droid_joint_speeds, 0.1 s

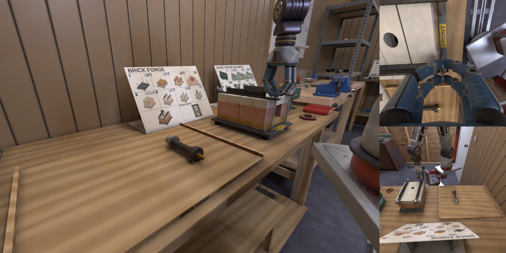R joints 70 19 125 0 37 141, 406 -406 998, 1 0 -100, -85 53 -1, 0, tips 19 -6 146, 18 8 146, -18 6 146, -18 -7 145. Torso joints 457. Base. Camera 501 288 1096, 30 -89 -34, -95 -32 -1

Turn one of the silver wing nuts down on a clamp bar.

[-0.01, 0.00, 0.00, -0.02, 0.00, 1.01, 1.00, 0.000, 0.000, 0.000, 0.000, 0.000, 0.000, 0.000, 0.000, 0.000, 0.000, 0.000, 0.000, 0.000, 0.000, 0.000, 0.00]
